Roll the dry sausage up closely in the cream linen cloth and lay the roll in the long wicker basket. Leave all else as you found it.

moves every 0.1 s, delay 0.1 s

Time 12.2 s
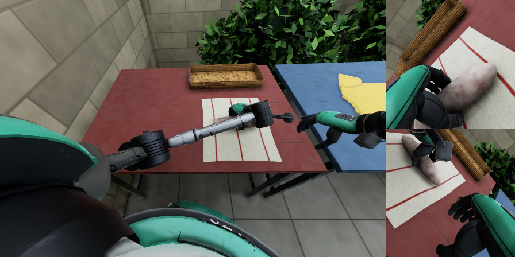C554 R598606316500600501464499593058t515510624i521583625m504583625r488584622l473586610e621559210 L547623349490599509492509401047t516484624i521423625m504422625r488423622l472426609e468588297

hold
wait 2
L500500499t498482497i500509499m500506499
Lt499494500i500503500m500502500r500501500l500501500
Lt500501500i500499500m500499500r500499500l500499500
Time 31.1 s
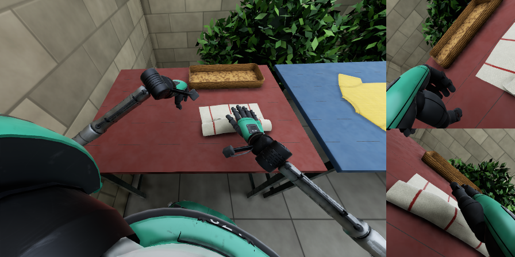C554 R540618329497593536496464593029t555604574i527643597m504654602r483645597l460623586e598589224 L485602360499599514467513407031t515476624i521430625m504431625r488430621l473429609e407582287

hold
hold
hold
hold
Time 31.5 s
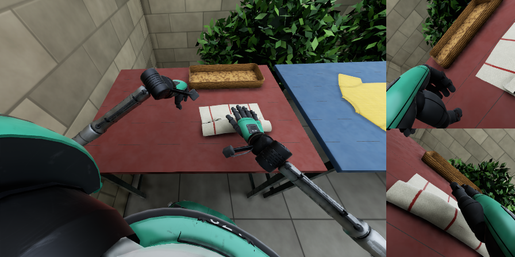C554 R540618329497593536496464593029t555604575i527643597m504654602r483645597l460622585e598589224 L485602360499599514467513407031t515476624i521430625m504431625r488430621l473429609e407582287

hold
hold
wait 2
R500509500
R501519500
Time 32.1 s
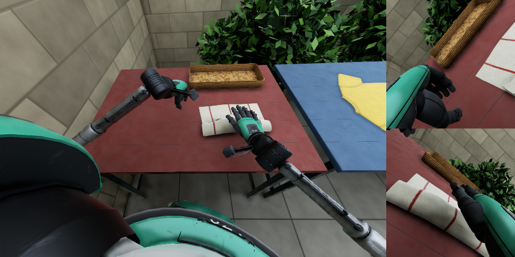C554 R540618329497593536496464593029t555604575i527643597m504654602r483645597l460623585e598589224 L485602360499599514467513407031t515476624i521430625m504431625r488430621l473429609e407582287

R501526499500501500500
R501526499e496504495
R501522500
R501516500
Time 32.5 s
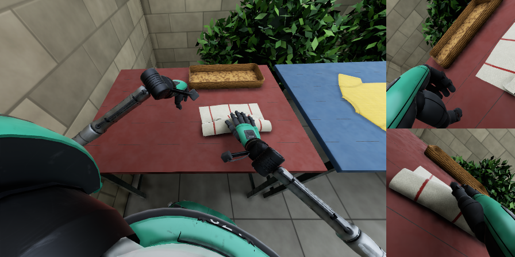C554 R541628329497593536497464593029t555604575i527643597m504654602r483645597l460623585e596591222 L485602360499599514467513407031t515476624i521430625m504431625r488430621l473429609e407582287

R500508500
hold
Rr499498502l500499502
R500503499r499498503l500499503 L500500501
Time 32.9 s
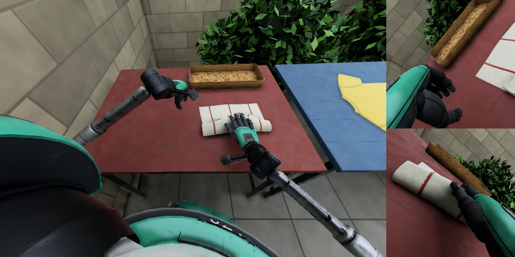C554 R541631329497593537497463593030t555604575i527644596m504654602r483646596l460624583e596591221 L485602360499599514467513407031t515476624i521430625m504431625r488430621l473429609e407582288

R500503499i500498502l500498503
R500505502r500497503
R500507506r500496504l500497503
R500507511498500501500i501498502
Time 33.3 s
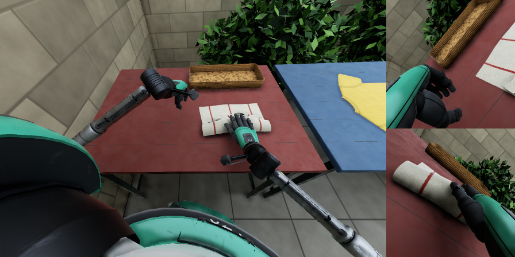C554 R541631329497593537497462593030t555604575i526644596m504654602r482647596l460624584e595592221 L485602360499599514467513407031t515476624i521430625m504431625r488430621l473429609e407582288

R499507515497500502500r500497504l501496505
R499507521497500504500i501499502
R500507525497501505500i500501500
R500508528497501505500l500495506
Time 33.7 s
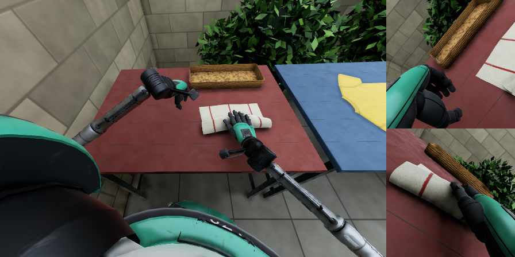C554 R540631336495593538497462593028t556604573i527642598m504654602r482644598l460625583e593592226 L485602360499599514467513407031t515476624i521430625m504431625r488430621l473429609e408582288

R499509531497501506500r500500499l500494506
R498509532497501506500t499499503i500501498r500501498l500496505
R498507531498501506500r500502498l501496504
R498507530498501505500i500500499l501498503
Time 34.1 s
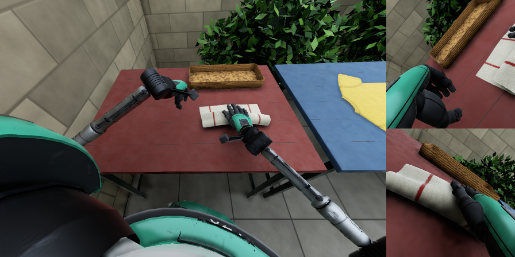C554 R539632351488592537501463593029t557604573i527644597m504654602r482643599l460621587e587592238 L485602360499599514467513407031t515476624i521430625m504431625r488430621l473429609e407582288

R499509531498501504500t500498503i500499501r500501499l501499501
R499511533497500503500t498499503l500501499
R497511533497500503500t499498503l500499500
R497510531l500500499
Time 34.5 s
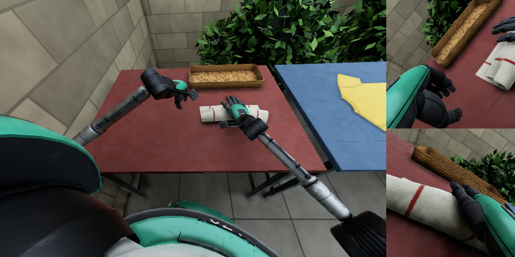C554 R538632363484592536503464593029t555604575i527643597m504654602r482645597l461620588e584590247 L485602360499599515467513407031t515476624i521430625m504431625r488430621l473429609e407582288

R497509530499501502500l500502498
R497508529500501502500t501500500l500503497
R497508527500500502500t500501500
R497508524
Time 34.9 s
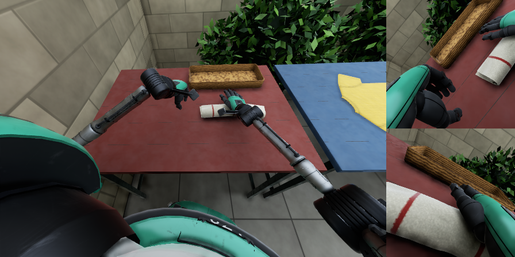C554 R538632377481592534505466594030t555603576i527643597m504654602r482645597l460622586e576583261 L485602360499599514467513407031t515476624i521430625m504431625r488430621l473429609e407582288

R498507519501501501500t500501499
R499505512t502500499
Rt502500498
Rt499501499
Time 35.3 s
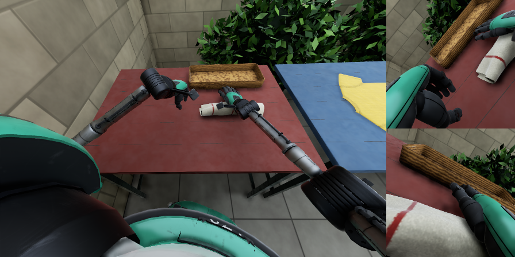C554 R537634383480592534505466594030t556603576i527643597m504654602r482645597l460622586e571580265 L485602360499599514467513407031t515476624i521430625m504431625r488430621l473429609e407582287

Rt500501499
hold
R500496500 L499501501500499500500t500504500i500496500m500495500r500495500l500495500
R500484500 L495501501501495499500t500509500i500491500m500490500r500490500l500491500
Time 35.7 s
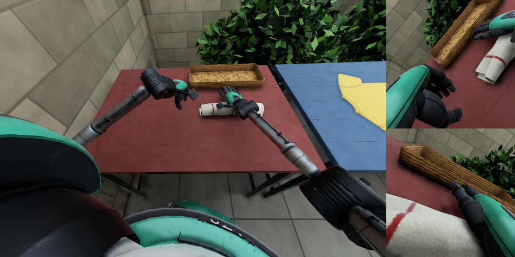C554 R537634384480592535506465594029t556604574i527643597m504654602r482645597l460622586e571580265 L485602360499599514467513407031t515476624i521430625m504431625r488430621l473428609e407582287

R500472497 L492501502503491499500t500514500i500486500m500485500r500487501l500485500
R501463489500499498500 L490501503504488499500t500517500i500484500m500483500r500485501l500484499
R502462478500498495500 L488502503504486499500t500516500i500484500m500484500r500484500l500486497
R503468466500496492500e533502479 L487502504504485499500m500490500
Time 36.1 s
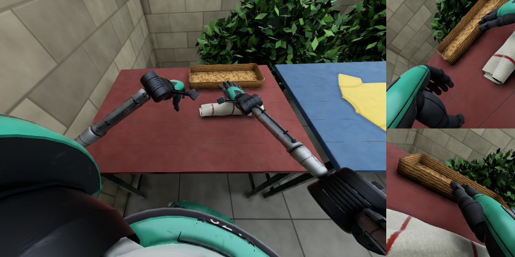C554 R537621381482592535504465594029t556604574i527643597m504654602r482645597l460622586e579581261 L482602361499598518481518403065t515493625i521413625m504413625r488414622l472410609e408584285

R503476458501495491500e533502475 L486502504505485499500
R503481458501495491500e529501475 L486502504505484499500
R502484463500496492500e523499479 L486503504505484499500
R501488470499497493500 L487504504505484500500
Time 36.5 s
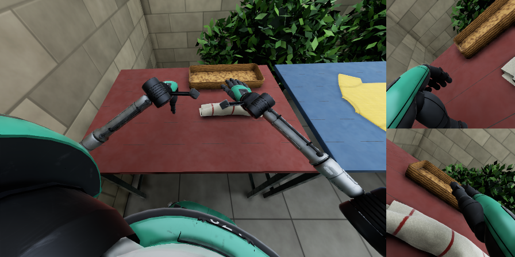C554 R538612366490593536495463593029t556604574i527643597m504654602r482645597l460622586e589581253 L476603363496597524500524403080t515500625i521406625m504406625r488405622l473408608e408586283

R501492478499498495500 L487503505504485500500
R501496489 L488502505504486499500
L490501504504488499500
L492501502503491500500
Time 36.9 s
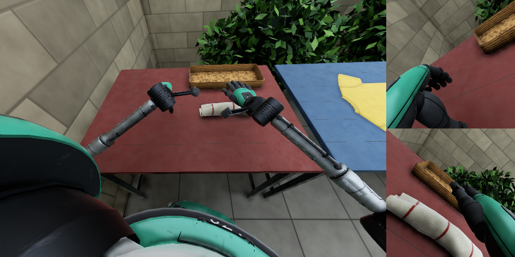C554 R539608356496593536490464593029t556604574i527643597m504654602r482645597l460622586e594581248 L470604366491595529524531408080t515500625i521406625m504406625r488405622l473408608e412590281

L495501502502493500500
L497501501
hold
hold
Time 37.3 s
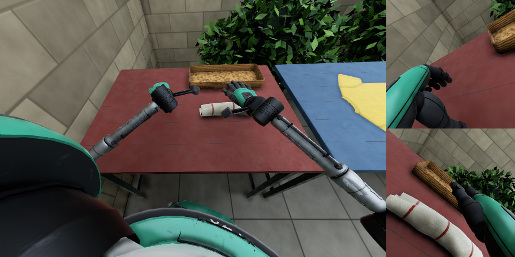C554 R539608356496593535490464593029t556604574i527643597m504654602r482645597l460622586e594581248 L468605366489594531532533411080t515500625i521406625m504406625r488405622l473408608e413590281

hold
B502497494
B506490480
B511482462
B515475448
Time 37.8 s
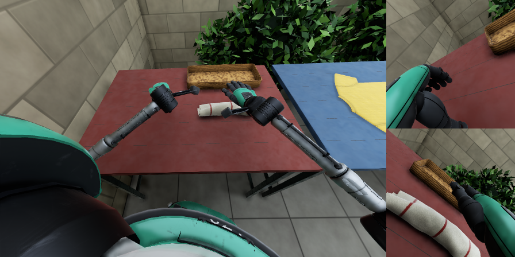C554 R540608356497593535489464593029t556604574i527643597m504654602r482645597l461622586e598581247 L468605366490595531532533411080t515500625i521406625m504406625r488405622l473408608e417590283

B518470438
B519468434
B518469436
B515473444
